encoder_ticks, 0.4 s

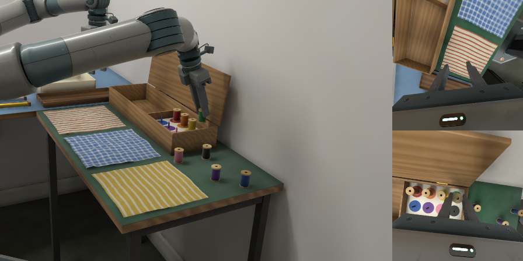R joints 110 21 -116 81 -86 64 -121, 776 -122 891, 34 -1 -94, -1 -100 0, 29. L joints 100 50 -82 112 102 -102 3, 545 266 955, 0 0 -100, -87 -49 0, 54. Torso joints 568. Base. Camera -29 -1290 1382, 52 77 -37, 84 -53 8
3298,2286,726,2967,1073,2781,675,29,3181,2614,1120,3322,3203,887,2087,54,568,0,0,2048

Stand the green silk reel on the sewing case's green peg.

3276,2284,719,2972,1051,2761,691,26,3181,2614,1121,3322,3203,887,2087,54,568,0,0,2048
